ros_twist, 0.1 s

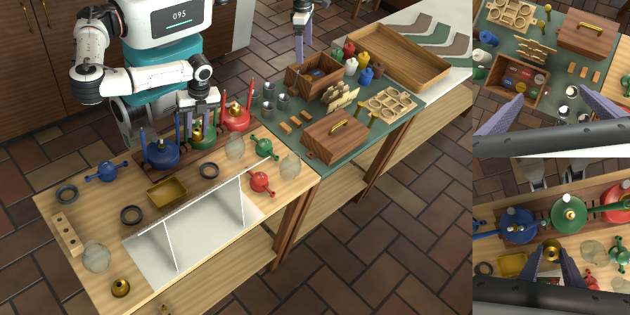R 394 -100 137, 0 -1 -100, 35 94 -1, 39. L 345 443 229, 22 13 -97, 50 -87 0, 128. Base. Camera 1107 -633 1059, -45 47 -76, 63 77 10

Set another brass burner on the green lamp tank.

right_twist: {linear: {x: -0.065, y: 0.177, z: 0.043}, angular: {x: -0.03, y: 0.00, z: 0.69}}
right_gripper: {position: 0.033}
left_twist: {linear: {x: 0.000, y: 0.000, z: 0.000}, angular: {x: 0.00, y: 0.00, z: 0.00}}
left_gripper: {position: 0.128}
cmd_vel: {linear: {x: 0.000, y: 0.000}, angular: {z: 0.00}}
